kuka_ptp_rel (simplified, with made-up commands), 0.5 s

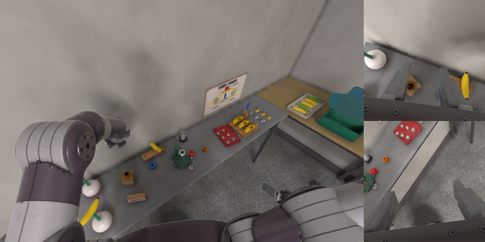R joints 87 27 25 129 93 47 22, 233 -436 214, 73 1 -69, -26 -92 -28, 94. L joints -4 1 49 87 123 -28 91, 512 241 299, 43 36 -82, 62 -78 -2, 48. Torso joints 785. Base. Camera 22 -11 884, 71 -9 -70, -12 -99 0

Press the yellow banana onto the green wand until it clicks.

L: PTP_REL {A1 -10.22, A2 21.33, A3 -6.15, A4 -17.67, A5 6.91, A6 -9.28, A7 5.48}
